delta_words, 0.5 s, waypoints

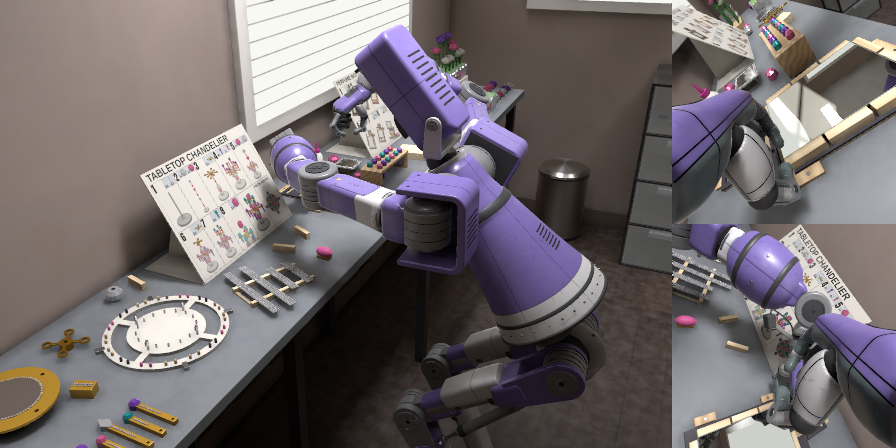R 20 584 1711, 0 100 0, -95 0 -32, 10, tips 18 29 106, 18 65 108, 7 44 74, -10 41 66. L -88 776 1757, 0 100 5, -48 4 -88, 11, tips 18 -29 107, 18 -66 108, 6 -44 74, -10 -41 66. Base. Camera 827, -1 45 89, 100 3 0

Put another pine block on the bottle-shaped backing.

R left 2 down 2 near 1 open 1t500500500i500500500m500500500r500500500 L left 13 up 48 near 57 ccw 8 open 1t500500500i500500500m500500499r500500500 B500500500
